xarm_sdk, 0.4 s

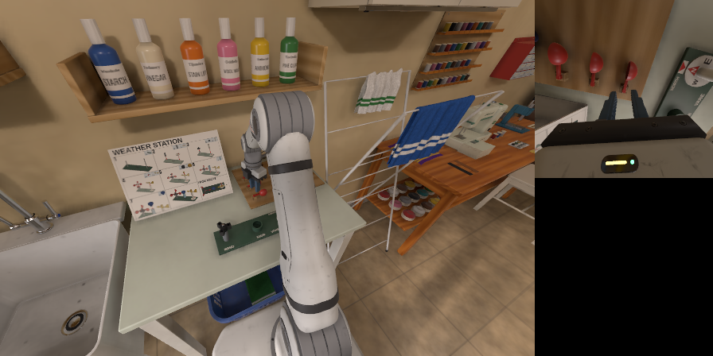R 602 -53 77, 0 -1 -100, -93 -37 0, 25. Base. Camera 3 120 660, 71 -27 -65, -36 -93 0
arm.set_servo_cartesian([602.4, -53.1, 77.2, 179.8, -0.4, -68.4])
arm.set_gripper_position(193)
base.move(0.0, 0.0, 0.0)

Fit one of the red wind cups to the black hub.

arm.set_servo_cartesian([601.3, -49.7, 67.3, 179.9, 0.1, -86.5])
base.move(0.1, 0.0, 0.0)
